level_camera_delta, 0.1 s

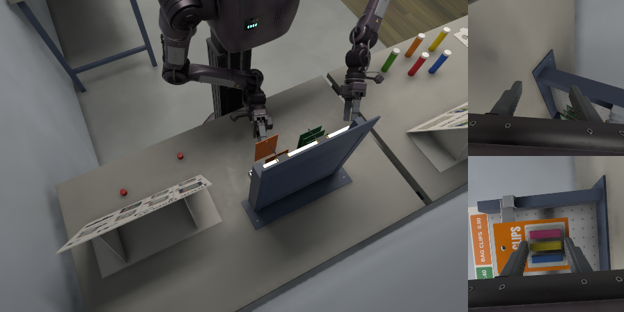R 97 896 470, 11 -5 -99, 2 100 -5, 52. L 416 913 599, -8 55 -83, -3 -83 -55, 70. Base. Camera 1828, 0 90 44, 100 0 0

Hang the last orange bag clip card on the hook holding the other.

R502499497500500500498 L500500500500500500500 B500500500
